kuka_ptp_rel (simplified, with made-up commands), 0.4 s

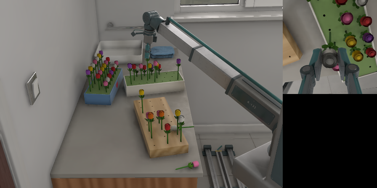R joints -9 108 237 237 4 -103 140, 945 162 256, 7 8 -99, 77 -64 0, 25. Torso joints 687. Base. Camera -567 1048 983, 76 -42 -49, -50 -87 -3

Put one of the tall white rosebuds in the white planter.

PTP_REL {A1 -0.22, A2 -1.17, A3 0.2, A4 0.2, A5 0.06, A6 0.69, A7 0.18}
GRIP(22.0)
